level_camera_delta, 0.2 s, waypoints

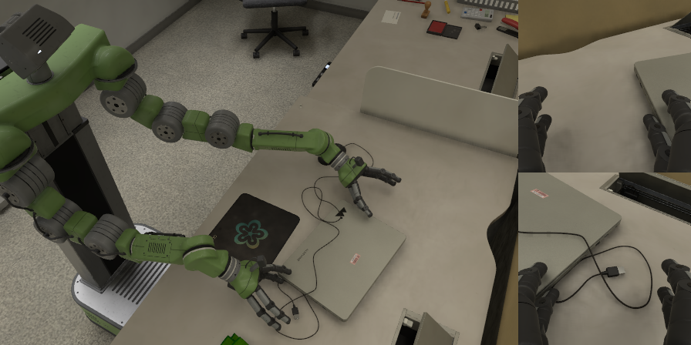R 9 1034 506, 78 61 -17, -7 -19 -98, 126, tips 18 -74 147, 18 74 147, -18 74 147, -18 -66 149. L 318 1034 823, 71 39 -58, -68 18 -71, 126, tips 18 74 147, 18 -74 147, -18 -74 147, -18 59 152. Camera 1075, -4 74 67, 100 5 0

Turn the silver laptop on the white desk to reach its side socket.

R490501515503506500500t500500500i500500500m500500500r500463480 L495502478497507501500t500500500i500500500m500500500r500553468
